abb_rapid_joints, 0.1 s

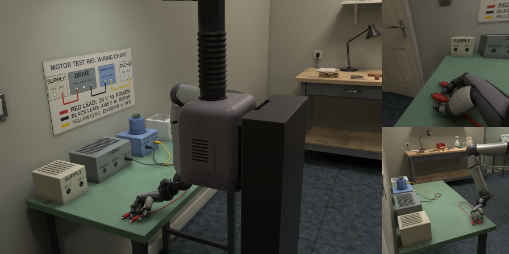R joints 95 34 9 117 -53 59 33, 381 -89 11, 10 76 -64, 99 -14 0, 11, tips 13 23 104, 13 57 105, 5 37 62, -9 34 55. Torso joints 845. Base. Camera -299 756 660, 45 -84 -30, -88 -47 -3
MoveAbsJ [95.0,33.9,9.1,116.9,-52.9,59.3,33.4], vmax, fine, tool0;
g_MoveTo 11.4;
Set_thumb [13.2,22.9,104.4];
Set_index [13.0,57.3,104.9];
Set_middle [5.4,36.5,62.3];
Set_ring [-8.6,33.8,55.4];
Set_torso [844.7];
Set_base [0.0,0.0,0.0];

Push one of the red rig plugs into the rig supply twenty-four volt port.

MoveAbsJ [95.0,33.8,9.1,116.8,-52.9,59.3,33.4], vmax, fine, tool0;
g_MoveTo 6.7;
Set_thumb [13.2,26.9,104.4];
Set_index [13.0,54.3,104.9];
Set_middle [5.4,36.7,62.0];
Set_ring [-8.6,33.8,55.5];
Set_base [-0.1,0.1,0.0];
